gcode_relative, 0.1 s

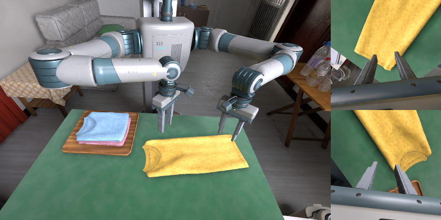R 509 -132 870, 11 -4 -99, 62 -78 10, 49. L 622 112 869, 9 4 -100, -87 -48 -10, 49. Camera 910 -280 1372, -68 25 -69, 29 95 5

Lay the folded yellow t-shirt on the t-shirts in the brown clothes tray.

T1 G91 G1 X2.1 Y6.8 Z-1.0 A0.5 B0.1 C-3.3 S49.2
T2 G91 G1 X4.8 Y-8.1 Z-1.1 A-0.1 B0.7 C3.7 S49.4
